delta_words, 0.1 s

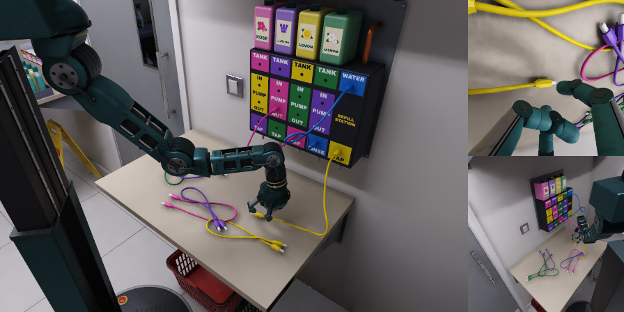R 74 765 808, -29 89 34, -65 -44 62, 37, tips 0 29 106, 22 13 153, -22 13 152. Base. Camera 1713, -1 56 83, 100 2 0

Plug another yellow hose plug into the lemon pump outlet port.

R down 2 tipaway 0 open 1t500500499i500500499m500500499 B500500500
